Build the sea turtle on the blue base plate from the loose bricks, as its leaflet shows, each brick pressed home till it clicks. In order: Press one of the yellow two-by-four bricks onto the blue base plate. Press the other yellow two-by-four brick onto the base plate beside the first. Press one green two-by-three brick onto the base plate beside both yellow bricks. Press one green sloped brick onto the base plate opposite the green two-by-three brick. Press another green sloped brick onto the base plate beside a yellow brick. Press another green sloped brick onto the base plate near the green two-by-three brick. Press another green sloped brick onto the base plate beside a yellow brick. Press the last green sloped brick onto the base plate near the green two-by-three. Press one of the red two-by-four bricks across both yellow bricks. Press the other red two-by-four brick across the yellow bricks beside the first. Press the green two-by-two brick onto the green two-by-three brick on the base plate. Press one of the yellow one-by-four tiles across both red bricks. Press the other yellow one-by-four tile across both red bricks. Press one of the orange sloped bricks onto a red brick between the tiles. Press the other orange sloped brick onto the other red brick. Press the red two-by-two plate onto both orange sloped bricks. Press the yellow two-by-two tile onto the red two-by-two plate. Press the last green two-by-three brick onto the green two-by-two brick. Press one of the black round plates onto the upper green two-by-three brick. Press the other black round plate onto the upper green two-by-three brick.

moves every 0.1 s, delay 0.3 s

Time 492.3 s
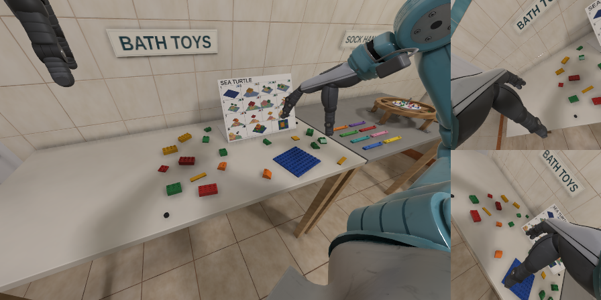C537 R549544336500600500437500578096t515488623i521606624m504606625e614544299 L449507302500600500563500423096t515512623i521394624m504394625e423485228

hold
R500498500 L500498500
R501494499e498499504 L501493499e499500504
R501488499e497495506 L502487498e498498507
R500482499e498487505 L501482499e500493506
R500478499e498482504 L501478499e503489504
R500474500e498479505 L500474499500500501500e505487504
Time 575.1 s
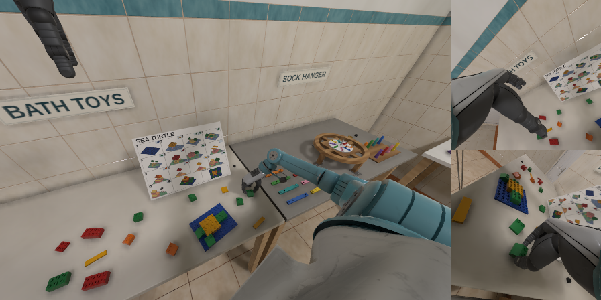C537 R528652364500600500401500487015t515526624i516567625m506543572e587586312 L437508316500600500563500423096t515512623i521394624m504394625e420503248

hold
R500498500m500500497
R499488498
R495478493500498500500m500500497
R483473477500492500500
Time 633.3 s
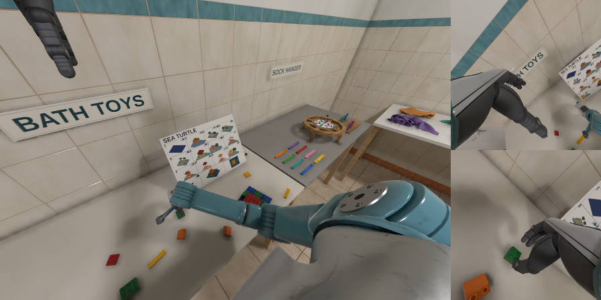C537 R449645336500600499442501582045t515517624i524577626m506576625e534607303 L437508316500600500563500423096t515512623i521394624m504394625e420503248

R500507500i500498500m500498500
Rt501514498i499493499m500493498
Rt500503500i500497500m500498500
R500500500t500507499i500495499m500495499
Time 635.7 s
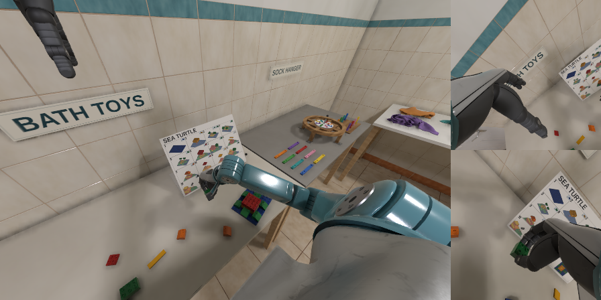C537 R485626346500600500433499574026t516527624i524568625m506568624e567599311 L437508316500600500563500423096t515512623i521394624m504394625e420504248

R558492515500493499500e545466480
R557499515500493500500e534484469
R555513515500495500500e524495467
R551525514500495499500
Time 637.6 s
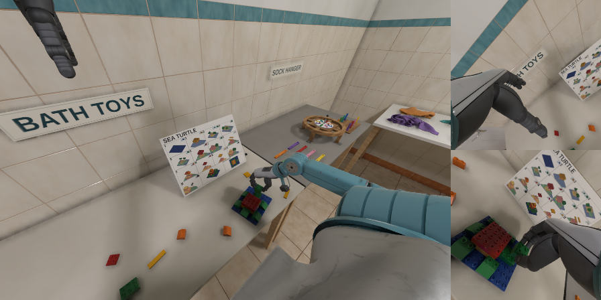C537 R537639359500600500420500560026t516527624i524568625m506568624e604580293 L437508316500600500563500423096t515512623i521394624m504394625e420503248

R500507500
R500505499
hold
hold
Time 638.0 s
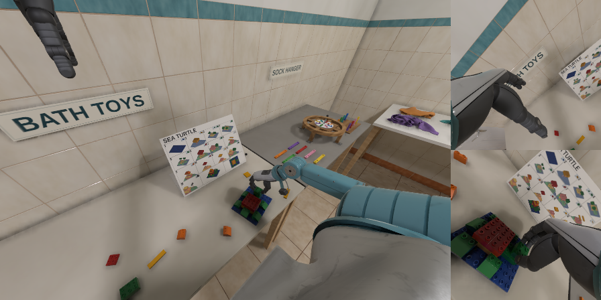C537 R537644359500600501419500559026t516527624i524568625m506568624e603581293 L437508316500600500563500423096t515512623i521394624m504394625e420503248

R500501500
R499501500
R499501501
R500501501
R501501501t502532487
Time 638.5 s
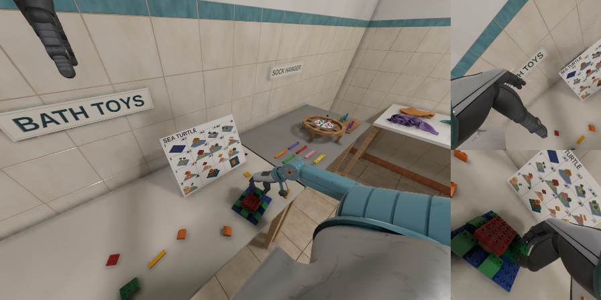C537 R537645359500600501419500559026t516527624i524568625m506568624e603582293 L437508316500600500563500423096t515512623i521394624m504394625e420504249

R502501500
hold
R500501500
hold
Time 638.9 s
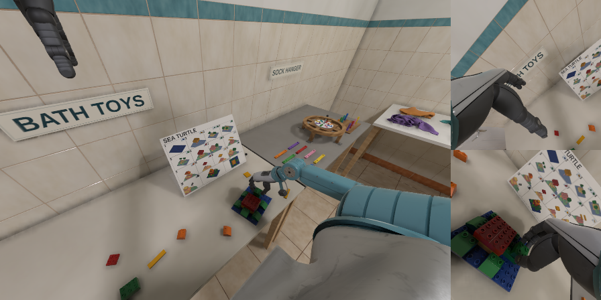C537 R537645359500600501419500559025t515527624i524568625m506568624e603582293 L437508316500600500563500423096t515512623i521394624m504394625e420504249

hold
R500505500
R500509500
R500511499
R500512499
hold
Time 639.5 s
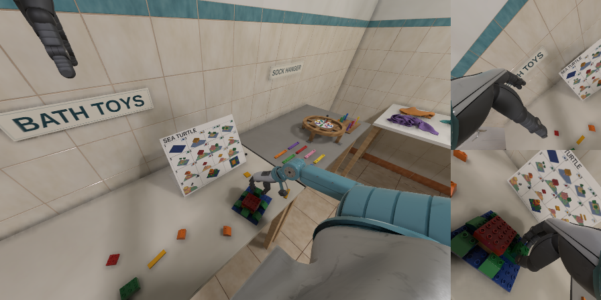C537 R537645360500600501419499559025t515527624i524568625m506568624e603582293 L437508316500600500563500423096t515512623i521394624m504394625e420504249

hold
hold
R501506499t502517495i499492498m500492497
R501502499t500501500i500500501m500500501
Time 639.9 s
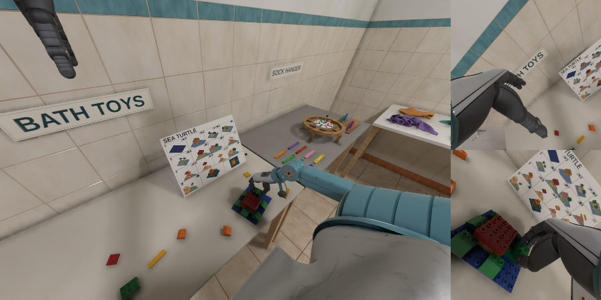C537 R537646360500600502419499559025t515527623i524567624m506567624e602583293 L437508316500600500563500423096t515512623i521394624m504394625e420504249

R501501499t500499500i500501500m500501500
Rt500499500i500501500m500501500
Rt500498499i500502499m500502499
Rt500498500i500502500m500502500
Rt500497500i500503500m500503500
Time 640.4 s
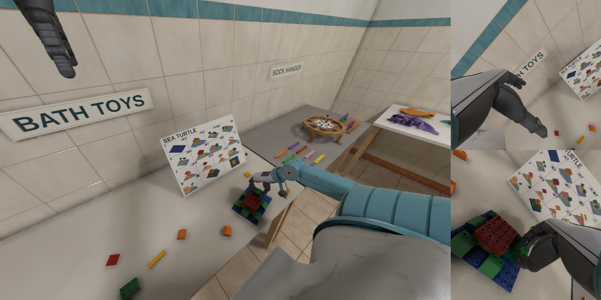C537 R537646359500600501419499559029t515525624i524569625m506569625e603582293 L437508316500600500563500423096t515512623i521394624m504394625e420503248

Rt500498500i500502500m500501500
R499496500t500497500i500501500m500501500
R500493500t500498501m500501501
R500491500i500500501
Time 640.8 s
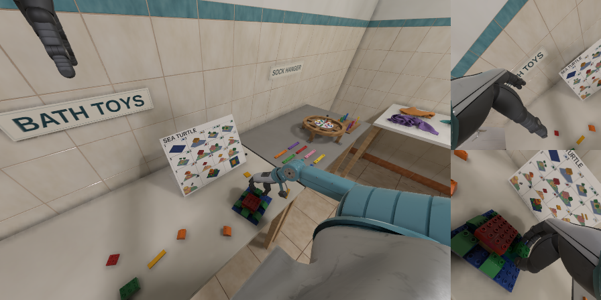C537 R538646359500600501419500559033t515523623i524571625m506571624e603582293 L437508316500600500563500423096t515512623i521394624m504394625e420503248

R500490501
R500492501
R500495500
Ri500501500
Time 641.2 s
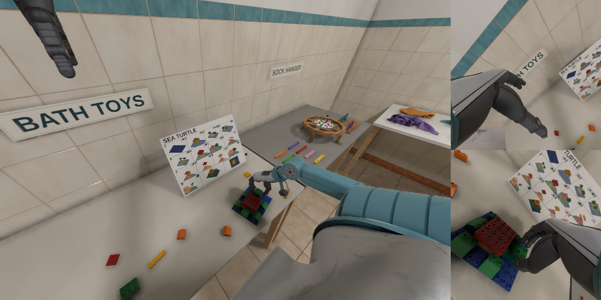C537 R537644359500600501419500559038t515520624i524573625m506573625e603581293 L437508316500600500563500423096t515512623i521394624m504394625e420503249

hold
R500500500
hold
hold
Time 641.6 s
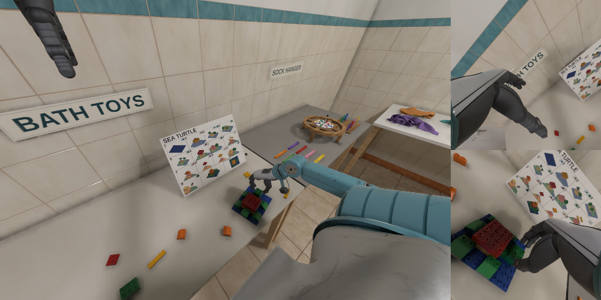C537 R537641359500600501419500559038t515520624i524573626m506573625e604580293 L437508316500600500563500423096t515512623i521394624m504394625e420503248

Rt500497501i499505501m500496498
Rt500487502i497515502m499483487
Rt500476500i495524500m499472467
Rt501473498i495522498m500477459
Rt501480497i494517496m501489466
Rm501497485
Rm500499494
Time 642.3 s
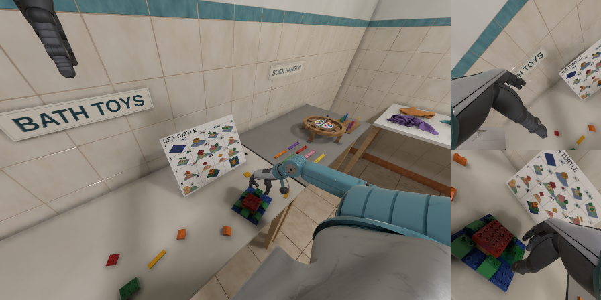C537 R537641359500600501419500559049t514508626i521589627m505554610e604580293 L437508316500600500563500423096t515512623i521394624m504394625e420503248

Rm500500496
hold
hold
hold
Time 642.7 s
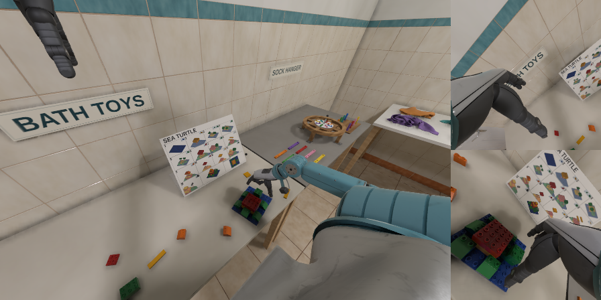C537 R537641359500600501419500559071t515488623i515605624m506543578e604580293 L437508316500600500563500423096t515512623i521394624m504394625e420503248

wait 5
R502496500t500504501i500489502
R505492501t500510502i500483500
R513491503t500512501i500484496
R520493504t500512499i500488488
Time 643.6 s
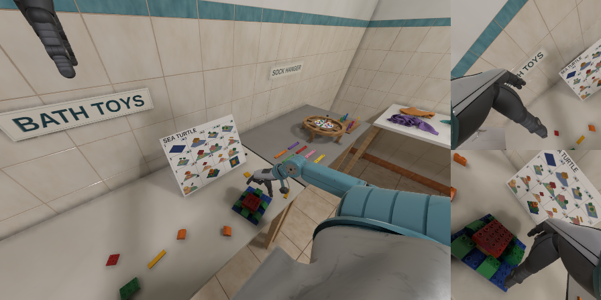C537 R537641359500600501419500559072t515488623i515605624m506543574e604580293 L437508316500600500563500423096t515512623i521394624m504394625e420503248

R524496505t500510495i501488484
R525498505t500510489i501490488
R525500505t500511484i501490494
R525502505499499500500t500510487i501491499
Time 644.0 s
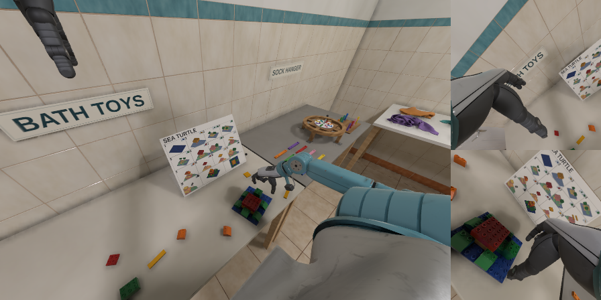C537 R543638360500600501419500559048t516501625i515585620m506543574e606578292 L437508316500600500563500423096t515512623i521394624m504394625e420503248

R525503505t501511492i501495500
R525504505t501510497i500497500
R524504505t500502499i500496499
R524505505t500504499i501491497m500500498
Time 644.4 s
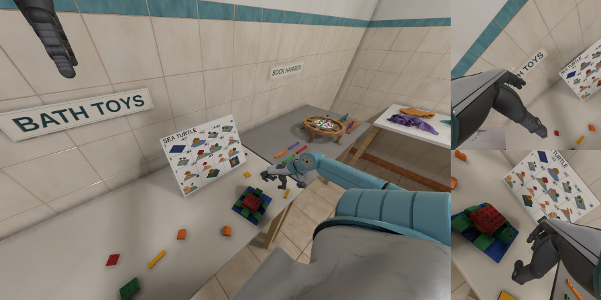C537 R554638363500600500419499558027t516515609i517571608m506543574e608576289 L437508316500600500563500423096t515512623i521394624m504394625e420503249

R524507505t500501500i500499500m500501500
R523509504t501503500i500503501m500500501
R519510504
R515511503500499499500
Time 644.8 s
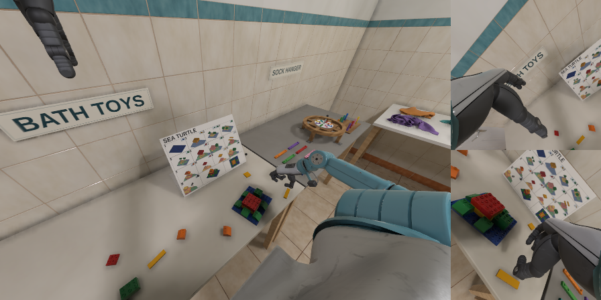C537 R564640365500600500419500558017t516522606i518565607m506543574e608576287 L437508316500600500563500423096t515512623i521394624m504394625e420504249

R509510502t500501500
R503507501500500500500
hold
R500501500
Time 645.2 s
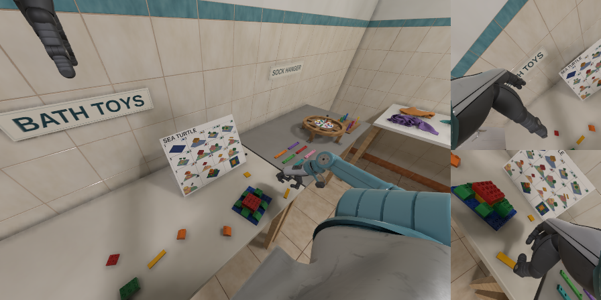C537 R573644366500600500418500558015t517525606i518568608m506543574e607578287 L437508316500600500563500423096t515512623i521394624m504394625e420503248

hold
hold
hold
R502507498
R503515496500499500500
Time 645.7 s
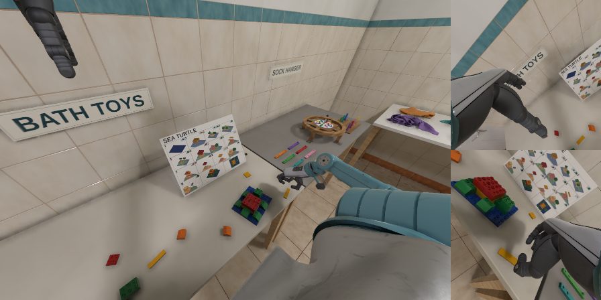C537 R574646366500600500418500558015t517526606i518568608m506543574e607579288 L437508316500600500563500423096t515512623i521394624m504394625e420503248

R503521495500498500500
R503522496
R502519498
R501515499
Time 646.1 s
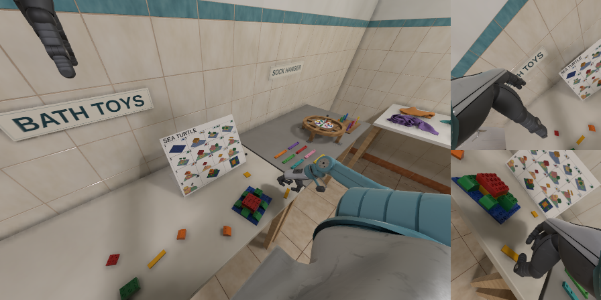C537 R574650365500600500418500557015t517526606i518568608m506543574e606580287 L437508316500600500563500423096t515512623i521394624m504394625e420504249

R500511499
R500507500
hold
hold
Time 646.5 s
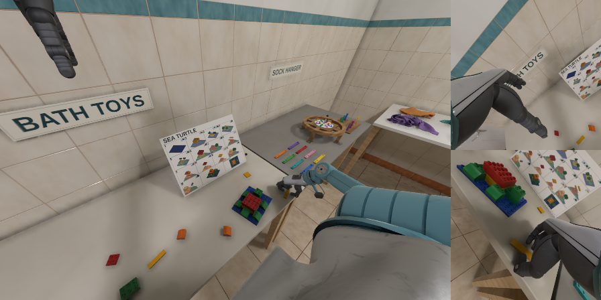C537 R575658364500600500417500556015t517526606i518568608m506543574e603584288 L437508316500600500563500423096t515512623i521394624m504394625e420503248

Ri499500500
hold
Ri499500501
R500501500
Rt500503500i500498501
Rt500505500i500495500
R501502500
Ri500495500
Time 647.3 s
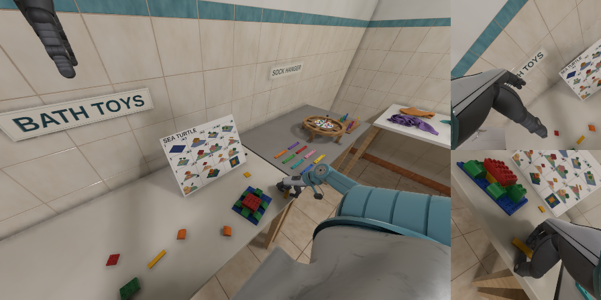C537 R575659365500600500417500556014t517526606i517568607m506543574e603585288 L437508316500600500563500423096t515512623i521394624m504394625e420504249

Ri500496501
Rt500501500i500496501
Rt500502500i500496500
Rt500503500i500495500
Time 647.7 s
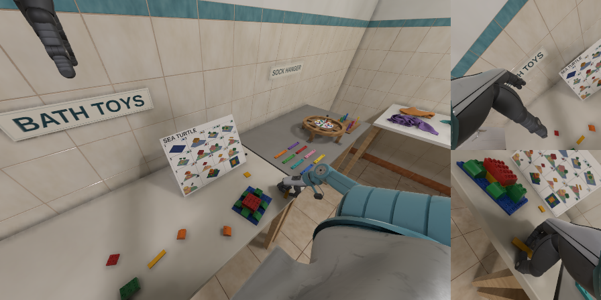C537 R575659365500600500417500556007t517531606i518563607m506543574e602585288 L437508316500600500563500423096t515512623i521394624m504394625e420504249

Rt500500499i500499500
Rt500501499i500498499m500500499
Rt501504498i501496498m500500497
hold
R500501499t501505498i501495498m500500497
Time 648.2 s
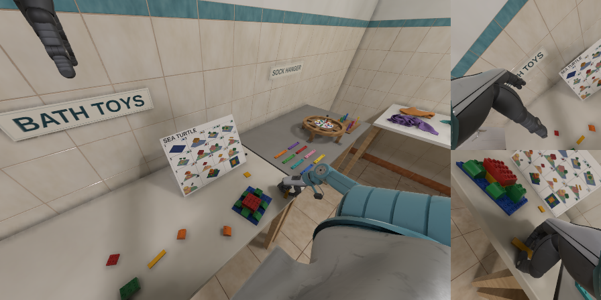C537 R575659365500600500417500556005t517532606i518560608m506543574e603585288 L437508316500600500563500423096t515512623i521394624m504394625e420504249

R500498499m500500497
R500495500m500500497
R500492501t500504498m500500497
R500490500
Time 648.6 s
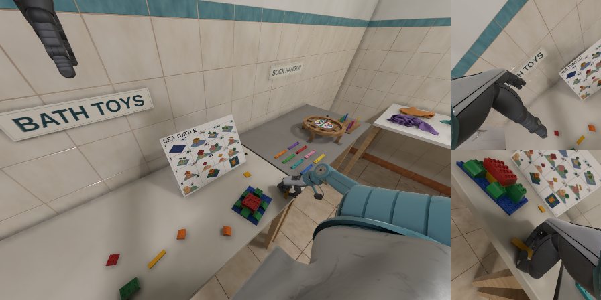C537 R575659365500600500417500556004t518533606i518559607m506543571e603585288 L437508316500600500563500423096t515512623i521394624m504394625e420503249

R499488500m500500497
R500488500e507490499
R500490500m500500497e506492500
R500493500
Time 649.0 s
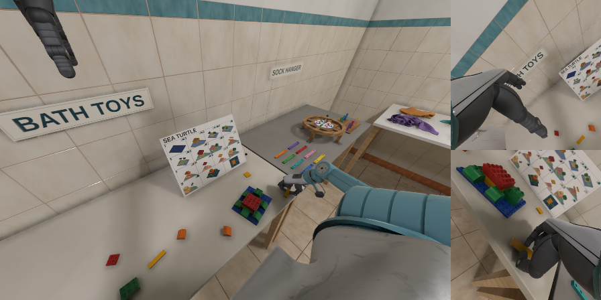C537 R575655365500600500417500556004t518533606i518559608m506543567e604584287 L437508316500600500563500423096t515512623i521394624m504394625e420503248

hold
R500499500m500501499
hold
hold
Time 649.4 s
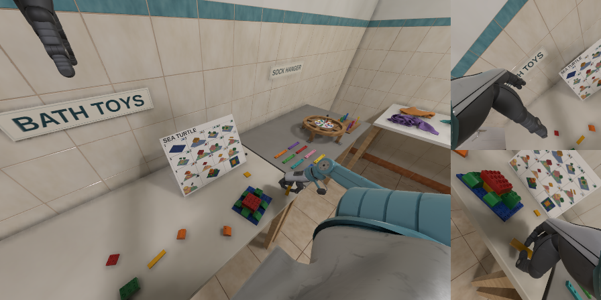C537 R575651364500600500417500556004t518533606i518559608m506543564e606581287 L437508316500600500563500423096t515512623i521394624m504394625e420503248

R492492496
R482483491499500501500
R465479483498501502500
R449480475497502502500
R441484471496502503500
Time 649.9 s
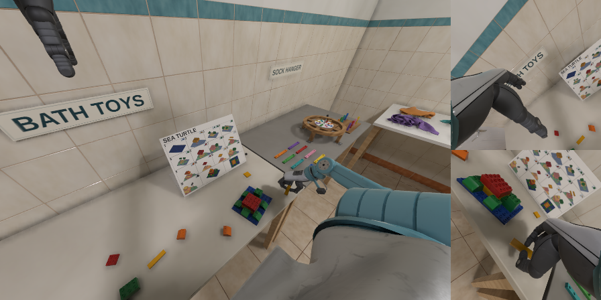C537 R572647363499600499417500556004t518533606i518559608m506544563e608579285 L437508316500600500563500423096t515512623i521394624m504394625e420503248

R440489471496501503500
R445494473496501503500
R454499477496502503500
R469505485
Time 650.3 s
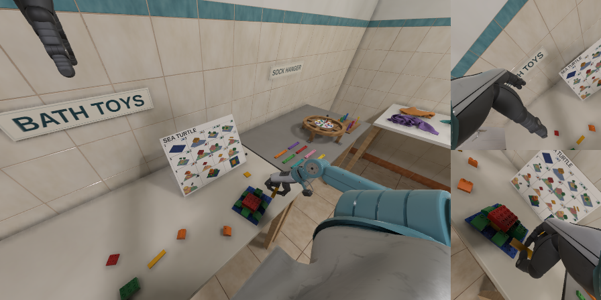C537 R548641351496600494419500558004t518533606i518559608m506544563e609577284 L437508316500600500563500423096t515512623i521394624m504394625e420503249

R484508492499501502500
R494506496
hold
hold
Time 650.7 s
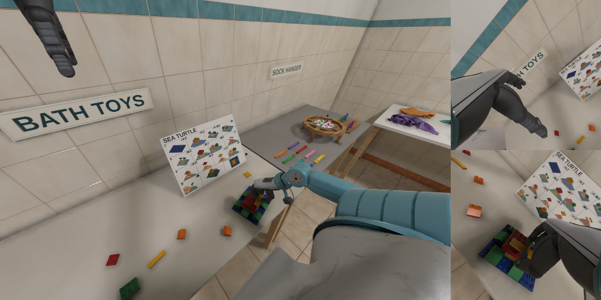C537 R533642344494599491420500560004t518533606i518559608m506544563e606581285 L437508316500600500563500423096t515512623i521394624m504394625e420503248

R500500501
hold
R500500500
hold
hold
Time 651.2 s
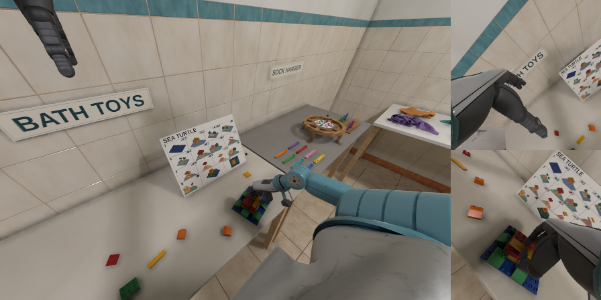C537 R533642343493599491420500560004t518533606i518559608m506544563e606582285 L437508316500600500563500423096t515512623i521394624m504394625e420503248

R500506500
R500511500
R500509500
R500504499
R500502499
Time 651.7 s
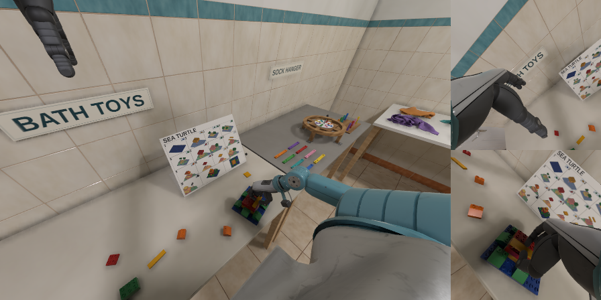C537 R533644343493599491420500560004t518533606i518559608m506544563e606582285 L437508316500600500563500423096t515512623i521394624m504394625e420503248

hold
R500501501
hold
R500501501
